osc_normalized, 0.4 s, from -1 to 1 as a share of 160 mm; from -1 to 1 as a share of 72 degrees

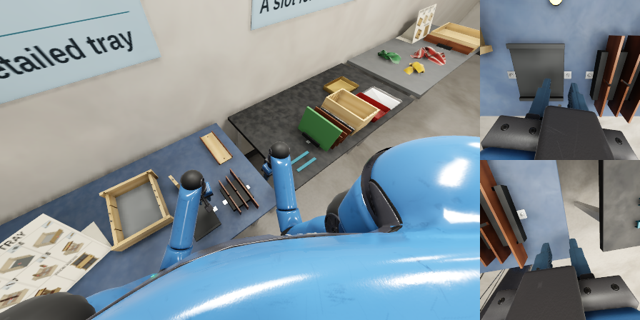R 401 -276 132, 5 0 -100, 28 -96 2, 32. L 381 61 126, 3 0 -100, 12 -99 1, 32. Base. Camera 96 -22 855, 51 -17 -84, -31 -95 0

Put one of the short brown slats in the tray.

[0.001, -0.003, 0.000, 0.000, -0.006, 0.000, 0.32, 0.036, -0.589, 0.034, 0.002, 0.014, 0.112, 0.31, 0.000, 0.000, 0.000]
